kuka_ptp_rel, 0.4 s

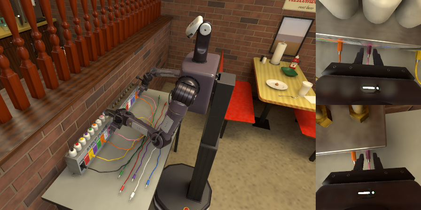R joints 23 38 -17 61 -49 -38 55, 588 -410 848, 38 0 -93, 0 -100 0, 27. L joints 13 10 -26 81 -5 -65 36, 575 128 853, 43 2 -90, 6 -100 0, 27. Torso joints 861. Base. Camera -48 1010 1878, 24 -76 -60, -94 -34 5

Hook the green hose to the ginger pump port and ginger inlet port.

R: PTP_REL {A1 -8.55, A2 1.38, A3 7.16, A4 13.75, A5 -2.26, A6 -10.30, A7 17.49}
L: PTP_REL {A1 -6.01, A2 6.22, A3 -2.98, A4 13.56, A5 11.52, A6 -9.73, A7 7.84}
